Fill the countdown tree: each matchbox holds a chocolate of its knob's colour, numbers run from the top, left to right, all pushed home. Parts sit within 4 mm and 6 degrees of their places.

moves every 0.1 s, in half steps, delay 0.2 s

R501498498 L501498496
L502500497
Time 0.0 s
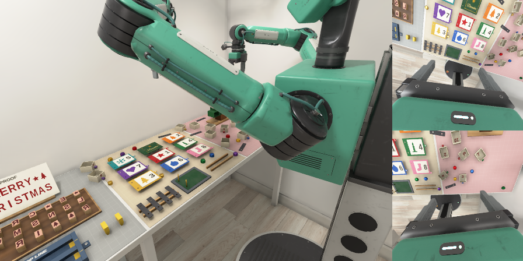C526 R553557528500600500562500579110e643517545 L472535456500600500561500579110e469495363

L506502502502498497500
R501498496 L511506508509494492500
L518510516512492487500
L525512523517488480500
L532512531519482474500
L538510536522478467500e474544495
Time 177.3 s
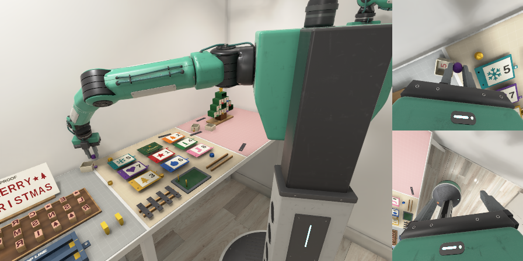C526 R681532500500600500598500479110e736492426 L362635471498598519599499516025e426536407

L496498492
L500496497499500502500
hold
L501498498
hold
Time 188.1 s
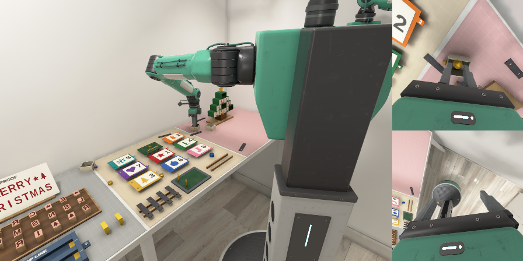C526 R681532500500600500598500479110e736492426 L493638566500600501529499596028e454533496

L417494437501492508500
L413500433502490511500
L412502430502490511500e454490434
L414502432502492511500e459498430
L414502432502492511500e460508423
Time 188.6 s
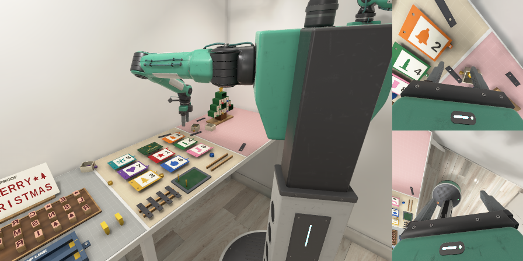C526 R681532500500600500598500479110e736492426 L475631553494600502523500597066e441529481

L412502430502492511500
L412500430503492510500
L412500430502490511500
L412502430500490510500
L414500432500492510500
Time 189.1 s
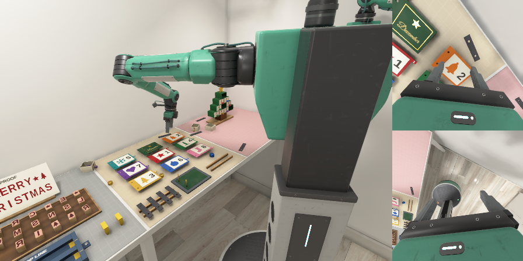C526 R681532500500600500598500479110e736492426 L451632535484599503516499599066e430529459

L414500432502492511500
L415500430502492511500
L414500432500490510500e493500435
L412500430499490512500
L412502430499492512500
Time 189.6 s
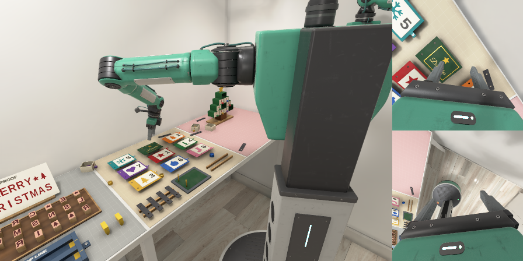C526 R681532500500600500598500479110e736492426 L424633515473596502506500600066e424528435

L413502429499492512500
L415500430502492511500e501494448
L415498430502492511500e500496453
Re500500503 L414498432500490510500e502498457
L414500432499490512500e503498465
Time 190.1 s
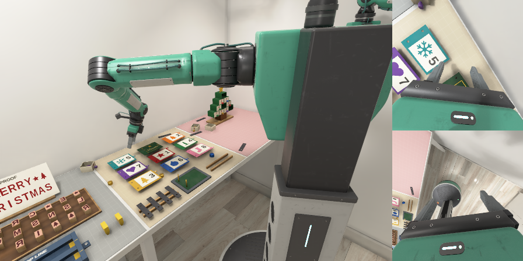C526 R681532500500600500598500479110e736492426 L400634496464593500498500600066e424527420

L413502429499492512500e501494468
L413500429499492512500e502496474
L417498431499492512500e501498478
L423498436498492509500e501500486
L441498449500494507500
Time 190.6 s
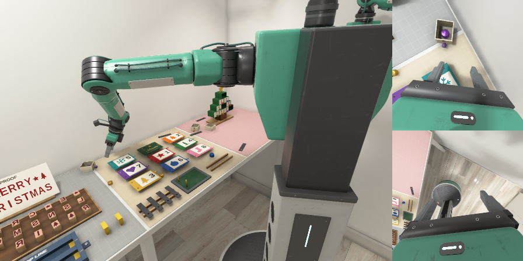C526 R681532500500600500598500479110e736492426 L376635478455589495490500599066e425526412

L461498469501496506500
L483498485
L496498495
hold
hold
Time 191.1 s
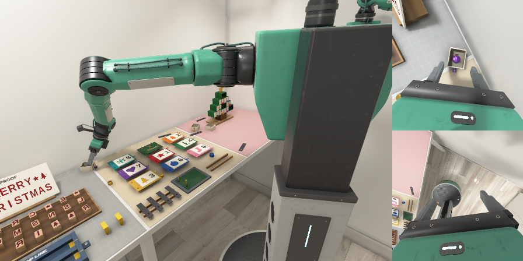C526 R681532500500600500598500479110e736492426 L364636468451587493486500599066e425526410

L504510495499500502500
L503524492
L496534495500498500500
L492540497
L492530497e496500546
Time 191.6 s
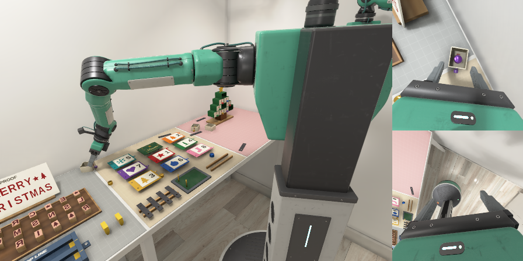C526 R681532500500600500598500479110e736492426 L364639468450586493486500599066e425527412

L495516496e497494538
L501506496
L502500497
hold
L501498498500500500477
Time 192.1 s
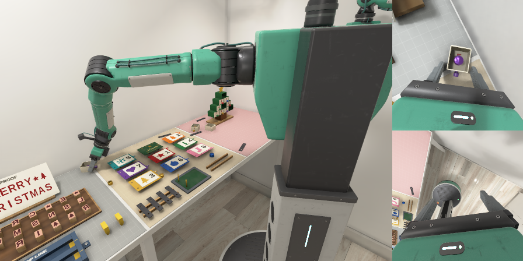C526 R681532500500600500598500479110e736492426 L362646467450587492485500599066e424527421

hold
hold
L501496498
hold
hold
Re500500500 L501480498e499488494
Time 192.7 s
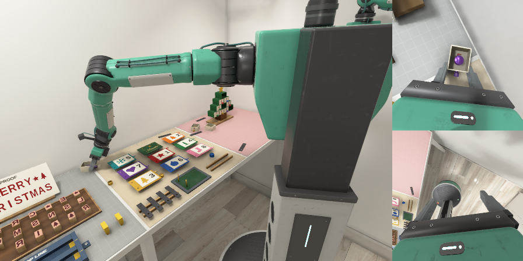C526 R681532500500600500598500479110e736492426 L362646467451587492485500599047e424527421

L501460498e501478481
L510436500500502500500e505474456
L524422508
L554438517500506500500
L583466529502510501500
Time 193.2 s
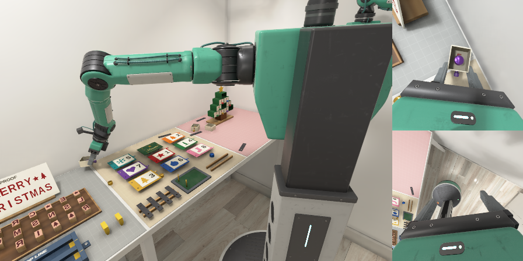C526 R681532500500600500598500479110e736492426 L365634468451587493486500599047e425521413

L599486538502514501500
L603492539500514500500e501500496
L604494537500512500500e499504504
L604494537501512498500e498504509
L606494535501514498500e497506520
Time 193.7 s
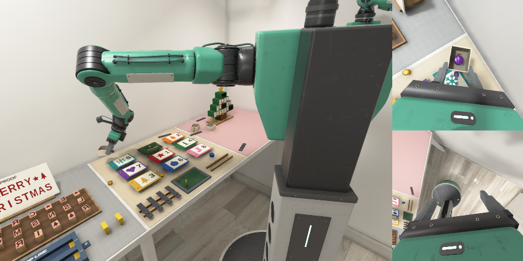C526 R681532500500600500598500479110e736492426 L387629477450586498496500600047e425519408

L604494537500514500500e495506526
L604494537500512500500e495512534
L604494537500512500500e495512541
L604494537500512500500e494512545
L603496536498512499500e495514554
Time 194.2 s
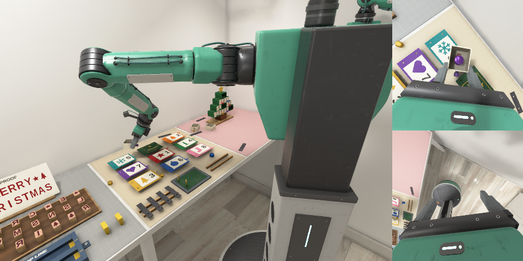C526 R681532500500600500598500479110e736492426 L416628487450586504508500600047e425520413

L604496537498514499500e499518566
L604494537500514500500e499520569
L604492537501512498500
L604494537501512498500
L604494537500514500500
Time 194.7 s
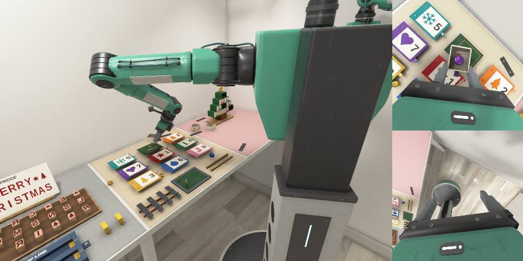C526 R681532500500600500598500479110e736492426 L447626499451587511521500598047e424526433

L603494539500514500500
L602494543500512500500
L599494548500512500500
L594494554501512498500
L591494559501514498500e548516600
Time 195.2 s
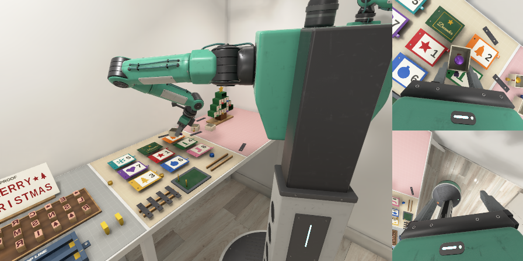C526 R681532500500600500598500479110e736492426 L473625509452586516532500595047e429531454

L590494564500514500500e556510603
L589492568500514500500
L586494568500512500500
L586494568501512498500
L586492568501514498500
